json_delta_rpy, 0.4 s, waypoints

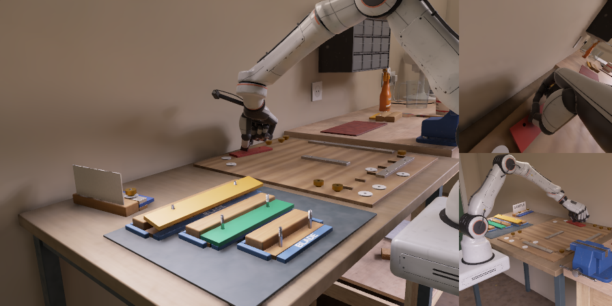R 797 -118 11, 24 -2 -97, 36 -93 11, 0, tips 25 57 152, 28 76 156, 9 64 88, -14 61 79, -32 60 71. Camera -38 858 317, 67 -71 -24, -73 -68 -4

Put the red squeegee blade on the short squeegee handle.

{"arm": {"position": {"x": -0.7, "y": 0.8, "z": 5.5}, "rotation": {"roll": 0.1, "pitch": 0.2, "yaw": 0.7}, "thumb": {"thumb_x": 0.6, "thumb_y": 10.5, "thumb_z": -5.6}, "index": {"index_x": 1.8, "index_y": -12.6, "index_z": -8.4}, "middle": {"middle_x": 0.0, "middle_y": -1.1, "middle_z": 6.1}, "ring": {"ring_x": 0.0, "ring_y": -1.0, "ring_z": 4.0}, "little": {"little_x": 1.0, "little_y": -2.0, "little_z": 4.0}}}
